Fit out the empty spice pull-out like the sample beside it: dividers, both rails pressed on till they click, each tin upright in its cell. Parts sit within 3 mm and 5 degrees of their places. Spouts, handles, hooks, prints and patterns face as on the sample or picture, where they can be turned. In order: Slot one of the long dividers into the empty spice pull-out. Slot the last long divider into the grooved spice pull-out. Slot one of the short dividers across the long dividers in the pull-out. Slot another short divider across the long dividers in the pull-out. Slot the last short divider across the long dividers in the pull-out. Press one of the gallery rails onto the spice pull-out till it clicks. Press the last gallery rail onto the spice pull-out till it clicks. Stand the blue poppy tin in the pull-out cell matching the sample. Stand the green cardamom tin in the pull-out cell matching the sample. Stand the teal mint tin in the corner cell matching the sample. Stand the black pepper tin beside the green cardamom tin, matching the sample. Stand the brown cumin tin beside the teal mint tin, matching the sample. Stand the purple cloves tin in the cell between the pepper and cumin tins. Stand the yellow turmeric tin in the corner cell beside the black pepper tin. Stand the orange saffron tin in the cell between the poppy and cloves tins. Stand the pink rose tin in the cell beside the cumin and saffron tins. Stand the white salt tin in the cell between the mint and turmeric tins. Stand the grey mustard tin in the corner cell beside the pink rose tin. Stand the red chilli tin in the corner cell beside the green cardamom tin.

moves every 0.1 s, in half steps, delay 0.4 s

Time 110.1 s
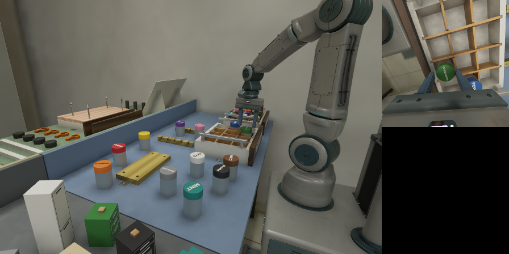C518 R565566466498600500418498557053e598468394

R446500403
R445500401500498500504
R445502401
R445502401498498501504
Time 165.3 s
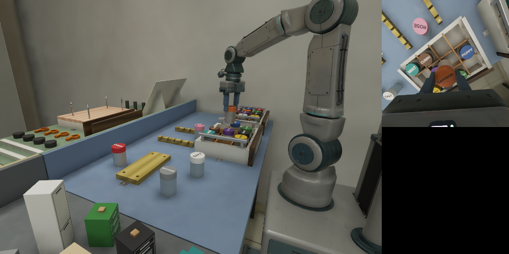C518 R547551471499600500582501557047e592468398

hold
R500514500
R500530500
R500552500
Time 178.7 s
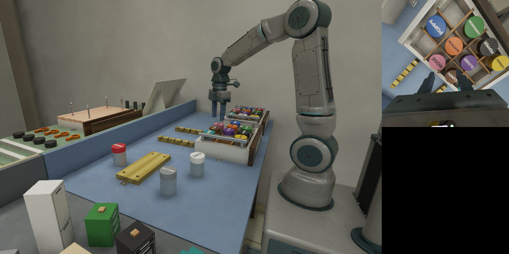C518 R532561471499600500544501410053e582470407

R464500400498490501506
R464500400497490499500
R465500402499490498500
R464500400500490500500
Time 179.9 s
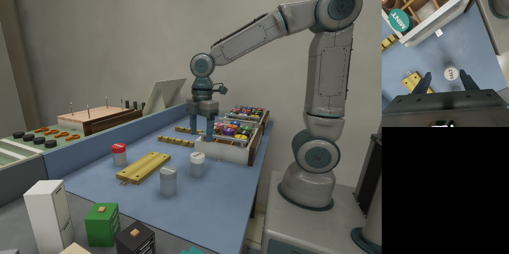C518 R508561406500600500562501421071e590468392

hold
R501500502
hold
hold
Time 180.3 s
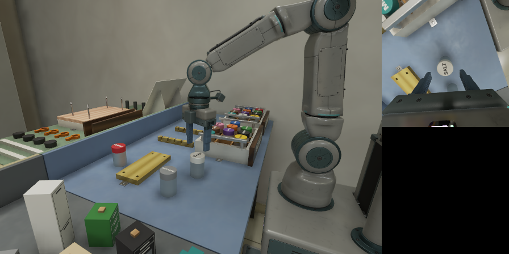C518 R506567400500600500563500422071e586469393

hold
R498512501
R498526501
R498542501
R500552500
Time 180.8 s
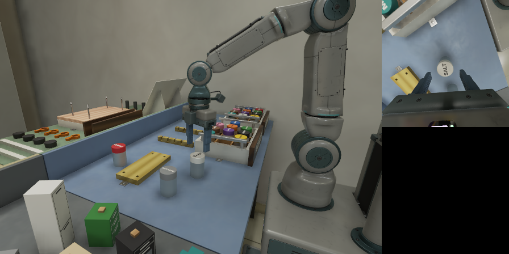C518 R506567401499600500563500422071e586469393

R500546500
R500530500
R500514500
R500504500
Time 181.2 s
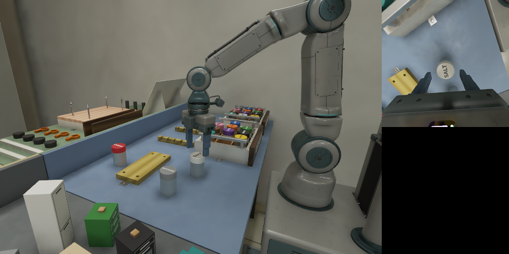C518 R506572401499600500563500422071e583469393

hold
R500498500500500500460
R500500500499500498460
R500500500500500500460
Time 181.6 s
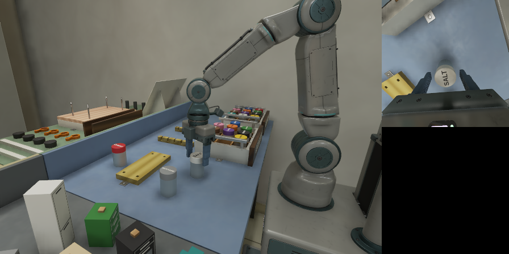C518 R506579401500600500563500422071e579470395

R500500500500500500490
R500500500500500500490
R500500500500500500490
hold
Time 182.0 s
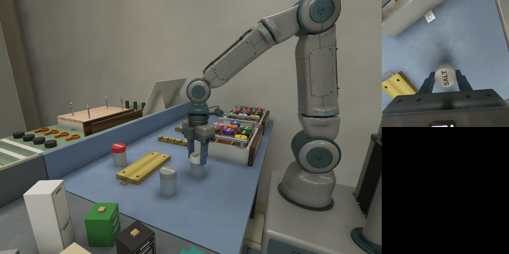C518 R506579401500600500563500422048e579470395

hold
hold
hold
R500486500
R501466502
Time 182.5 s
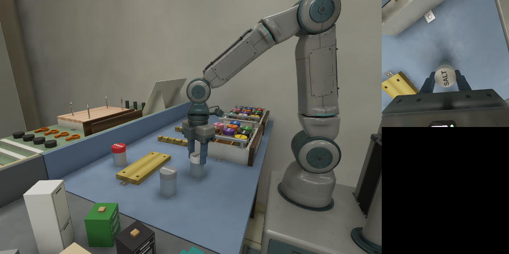C518 R506579401500600500563500422047e579470395

R505436507500494500500
R510416513500488500500
R520408529500484500500
R531414544499484498500
R542432561499484498500
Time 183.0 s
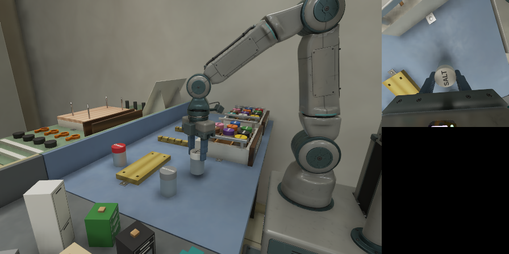C518 R506574401500600500563500423047e581469394

R551454574502482499500
R557474583502482499500
R560488586502484499500
R560498586500484500500
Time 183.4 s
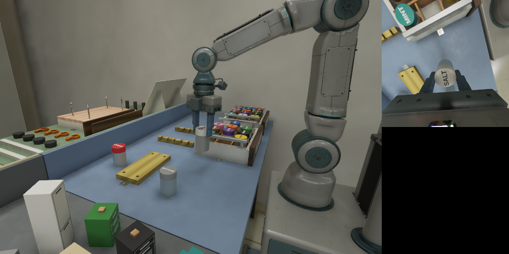C518 R511555408499600499572500431047e592468391

R560500584500482500500
R554502580502484499500
R547508569501488497500
R531516544499492498500
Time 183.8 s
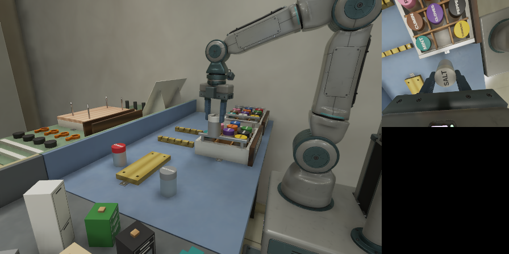C518 R524550426499600500580501440047e601468389

R514520518500496500500
R504512505
hold
R498500501
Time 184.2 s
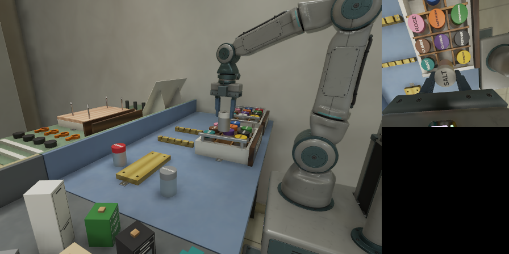C518 R535552442500600500586500449047e602468389

hold
hold
hold
R499514498
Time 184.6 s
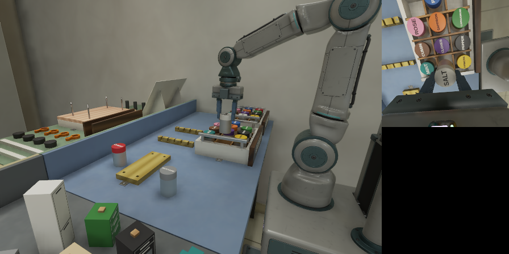C518 R536554443499600500587501450047e602468390

R501530497
R501554497
R500570500
R498572501
R500564500
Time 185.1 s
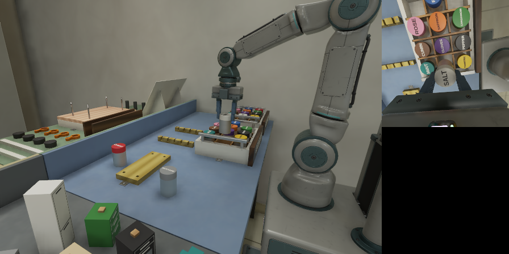C518 R536555443499600500587501450047e601468390

R500544500
R500526500
hold
hold
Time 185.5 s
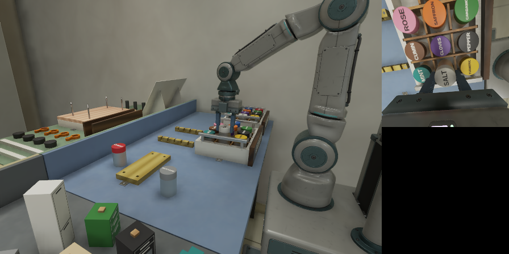C518 R536568443500600500587500450047e596468393

hold
R500500500500500500510
R500500500500500500506
hold
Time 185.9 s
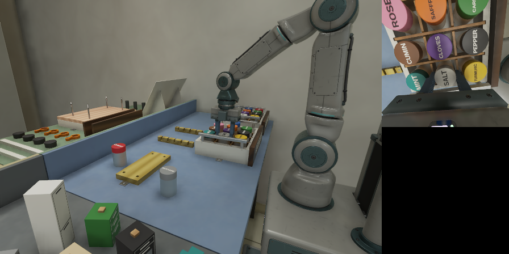C518 R536575443500600500587501450047e593468395

hold
hold
hold
R500486500
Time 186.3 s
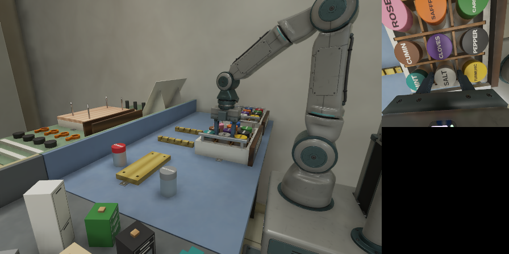C518 R536575443499600500587501450053e593468395

R500468500
R499448498
R494440491500498500500
R480452471500486500500
R464468452500474500500
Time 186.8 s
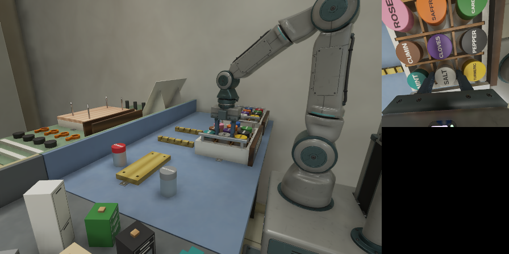C518 R536573443499600500587501450053e594468395

R451484438500468500500
R446494429500466500503
R444500425499464498500
R442500426499464498505
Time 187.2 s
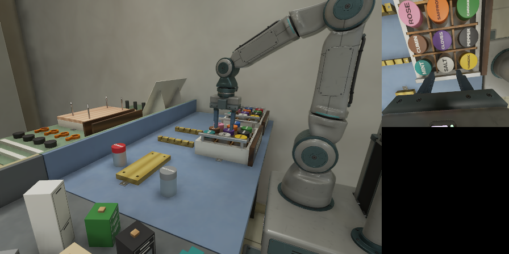C518 R533562439499600500590501456053e599468391

R443500428498464501500
R445500427498464501506
R444500425498464501500
R442500426500464500503
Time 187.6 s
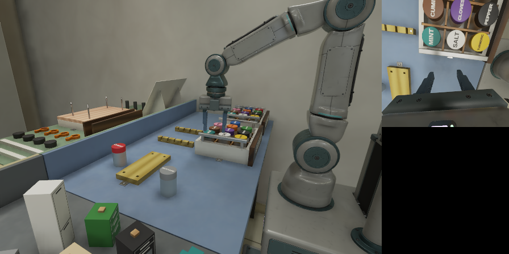C518 R521561423500600500598500481062e597468391

R443500428500464500500
R445500427498464501500
R445500427499464503500
R444500425501464502500
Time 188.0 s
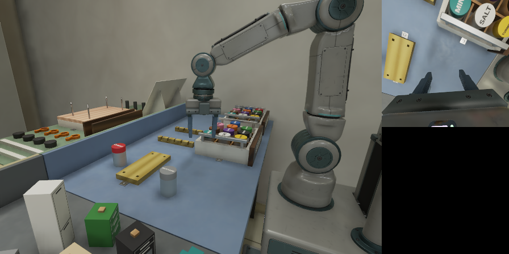C518 R509561407500600500600500507071e590468392

R442500426500464500500
R444504430498466501500
R455514441498472501500
R467524455500480500500
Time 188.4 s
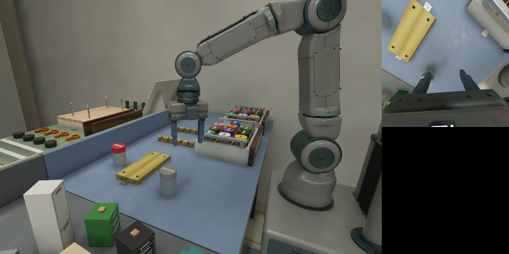C518 R497561392499600500594500534071e581469393

R481526475500490500500
R493522494
R501512502
hold
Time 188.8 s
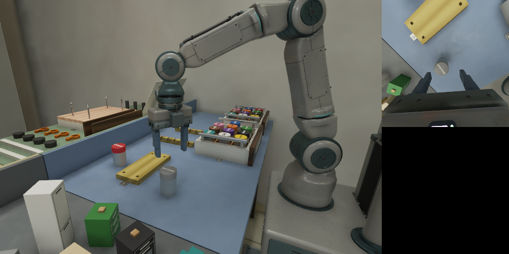C518 R486563377500600500584500555071e569472392

hold
hold
hold
R502512499
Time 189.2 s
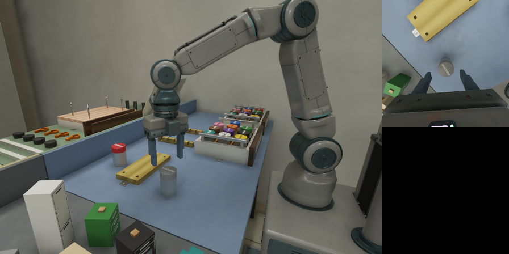C518 R484567376500600500582500557071e564474392

R504526499
R502542499
R502554499498502501500
R500546500
R500530500
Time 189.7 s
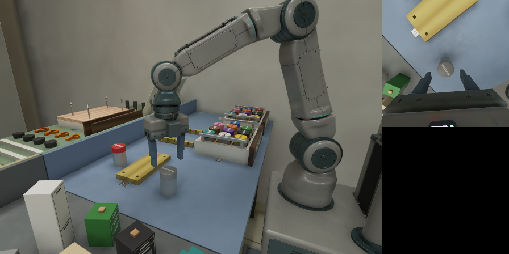C518 R485569375500600500582500557071e564474392

R500514500e492504507
hold
hold
R500498500500500500460
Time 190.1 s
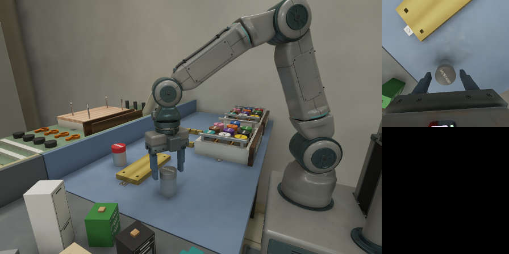C518 R485578375500600499583501556071e561475392

R500498500500500500460
R500500500500500500460
R500500500500500500490
R500500500500500500490
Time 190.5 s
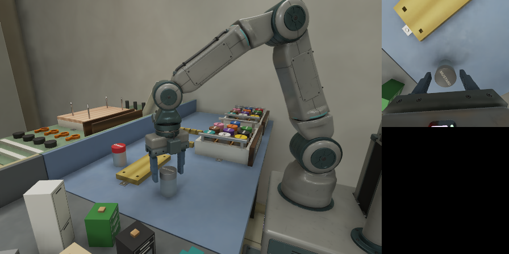C518 R485579375500600499583501556071e559476393

R500500500500500500490
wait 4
R501482502
R501462504500498500500
R508434514500486500500
R515416531500474500500
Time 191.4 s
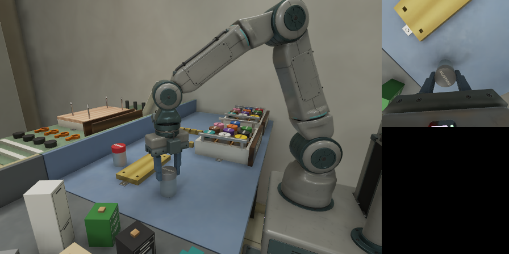C518 R485579375500600499583501556047e559476393

R528416553500466500500
R535428572502462499500
R541446585501462497500
R544460592501462497500
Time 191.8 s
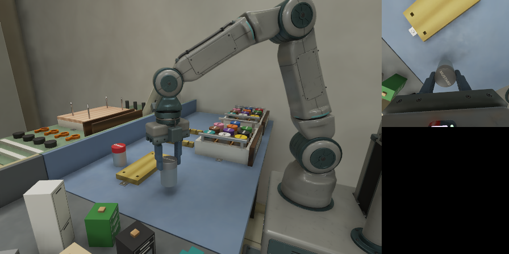C518 R486569377500600499579501562047e564474393

R548474597500462500500
R548482599500460500500
R549486601502460499500
R547492602501462497500
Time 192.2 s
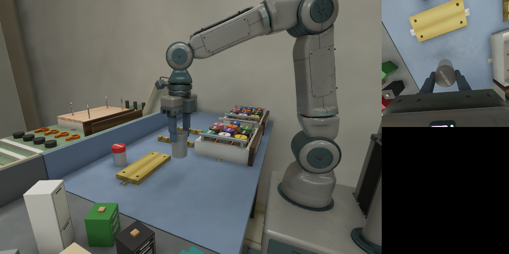C518 R493555393500600499559501581047e577470394

R548494599499462498500
R547498600500460500500
R547498600502460499500
R549500601502460499500
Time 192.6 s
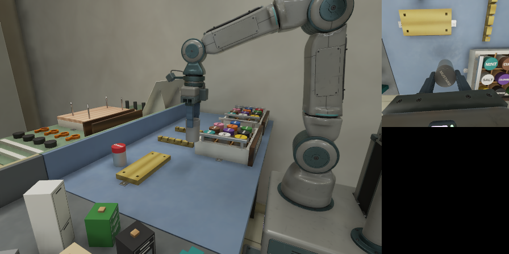C518 R504551415500600499533501594047e586469394

R547500602500460500500
R547500602500462500500
R547500600500462500500
R548500599500460500500
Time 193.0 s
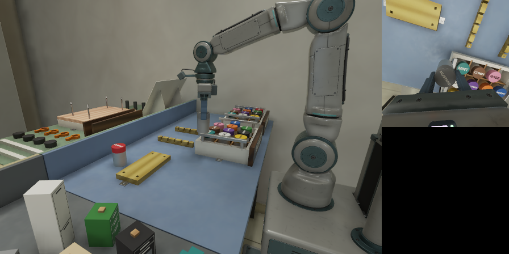C518 R514550437500600500505500600047e589468395

R549500601502460499500
R547500602502462499500
R547500600500462500500
R546500598500462500500
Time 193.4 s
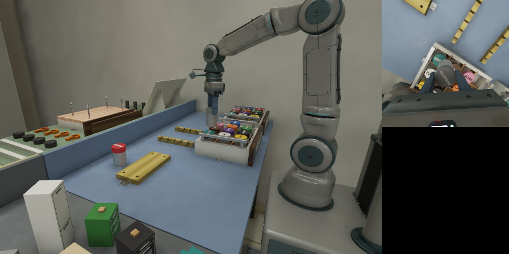C518 R525551459500600499476501597047e587469399

R544502594501466502500
R540506583501472502500
R526514554
R512520523502496499500
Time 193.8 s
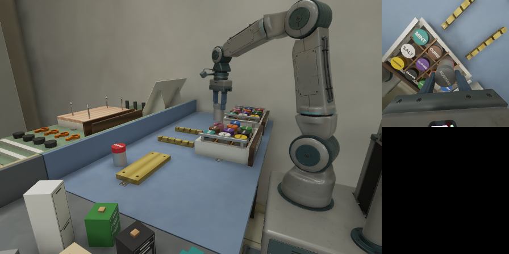C518 R535551480500600499450501586047e583470408

R502514506
hold
hold
hold
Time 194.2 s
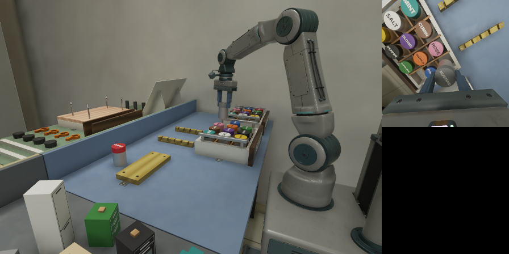C518 R542553495499600500437500577047e580473417

R500512500
R500530500
R500554500500498500500
R500570500
R500572500
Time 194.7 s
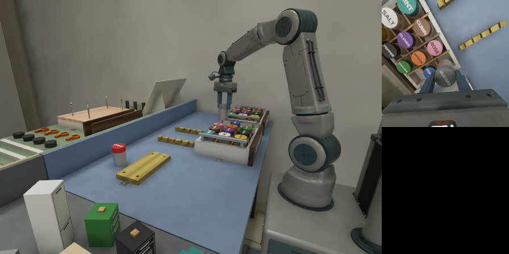C518 R543554496500600500437500577047e579473418

R500564500
R500544500
R500526500
R500510500
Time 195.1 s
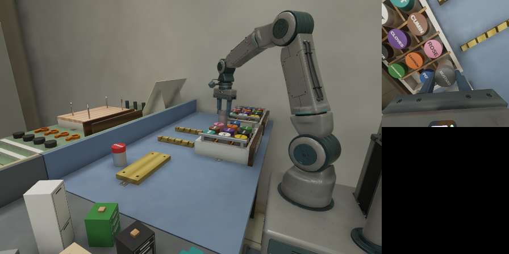C518 R543565496500600500436500577047e578475420

hold
hold
R500500500500500500510
R500500500500500500506
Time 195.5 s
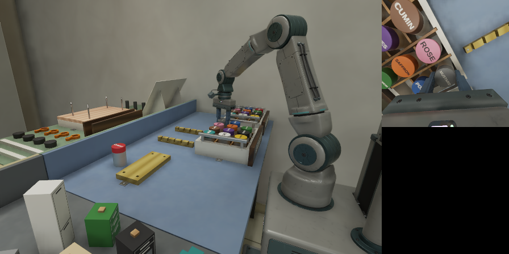C518 R543575496500600500436500577047e576476424

hold
hold
hold
hold
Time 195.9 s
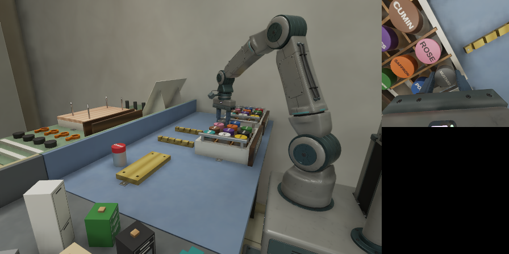C518 R543575496500600500436500577058e575476424

R500482500
R499464498
R497444497
R491438495500502500500
R470450478500512500500
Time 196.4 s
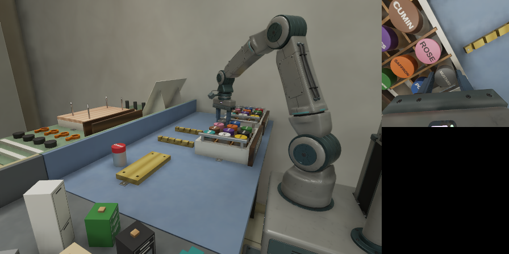C518 R543575496500600500436500577053e575476424

R445470460500524500500
R425488446499532498500
R416496441499536498500
R413500438500538500500
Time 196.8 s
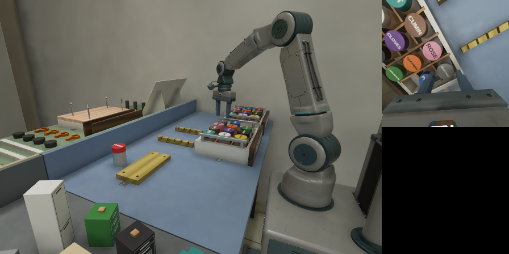C518 R541563495500600501437499578053e578475420

R412500436501540502503
R414500435498540501500
R415500437498538501505
R413500438500538500500
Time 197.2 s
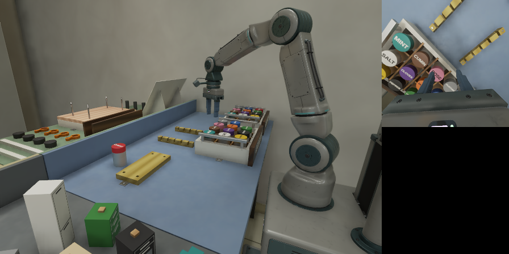C518 R525561483500600500458500591053e575474416

R413500438500538500504
R413500438500540500500
R413500438501540502505
R415500437501538502500
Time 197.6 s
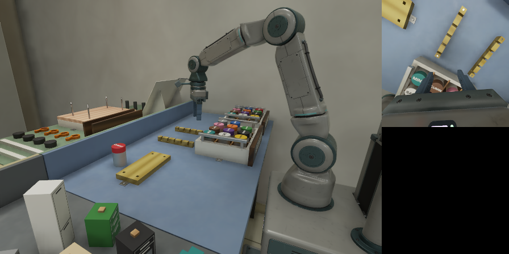C518 R506561469500600500485500599060e569475413

R415500437498538501500
R413500438498540501500
R413500438500540500500
R413500438501538502500
